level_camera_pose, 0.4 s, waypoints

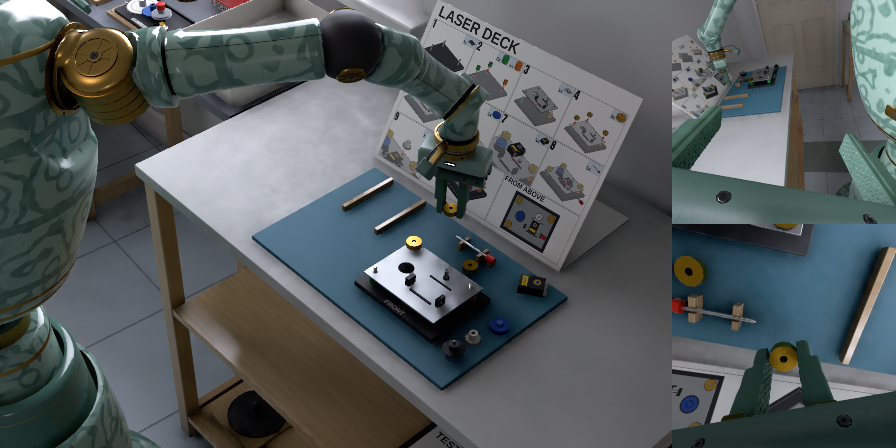R 186 1141 1364, 1 100 1, -91 1 40, 24. L -468 939 1586, 72 22 -66, -68 39 -62, 110. Base. Camera 1195, 0 65 76, 100 0 0
R547785591501600501409501540024 L383735646572522434432539438110 B500500500

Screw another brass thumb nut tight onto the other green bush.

R537777580500600500401500489000
